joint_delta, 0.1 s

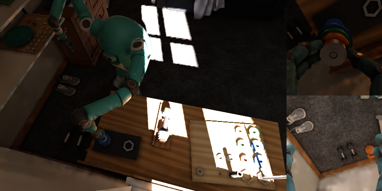R joints 88 146 -77 144 109 -68 -72, 225 -435 190, 0 -1 -100, 0 100 -1, 126, tips 0 -75 146, 12 74 147, -12 74 147. L joints 111 56 -59 51 86 -107 -78, 644 309 271, -1 -1 -100, 13 99 -1, 36, tips 0 26 145, 12 -26 147, -12 -28 147. Torso joints 403. Base. Camera 686 719 1181, -37 -30 -88, -57 82 -4

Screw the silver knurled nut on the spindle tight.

Rt500500500i500500500m500500500 L501499499500498500501518t500511501i500490500m500493500 B500500500
